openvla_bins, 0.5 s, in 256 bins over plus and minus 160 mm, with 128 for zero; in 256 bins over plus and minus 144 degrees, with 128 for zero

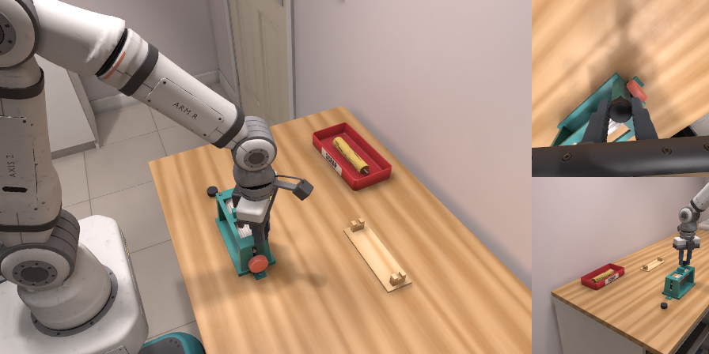R -7 109 839, 7 73 68, -27 67 -69, 26. Base. Camera 750, -7 -73 -68

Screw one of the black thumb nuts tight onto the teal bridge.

128 128 128 131 169 166 0 128 128 128
